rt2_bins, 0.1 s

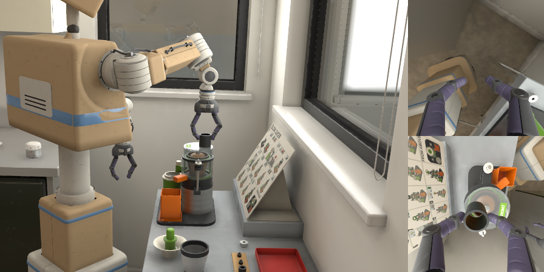R 495 -134 1070, 0 0 -100, -70 71 0, 39, tips 0 -28 146, 0 28 146. L 386 240 832, 0 0 -100, 95 -30 0, 35, tips 0 26 146, 0 -26 146. Base. Camera -775 -1276 1525, 72 65 -26, 68 -73 4

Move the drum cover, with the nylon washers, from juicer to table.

0 128 128 130 128 128 128 206 128 128 128 128 128 128 128 128 128 128 128 128 184 128 128 128 128 128 128 128 128 128
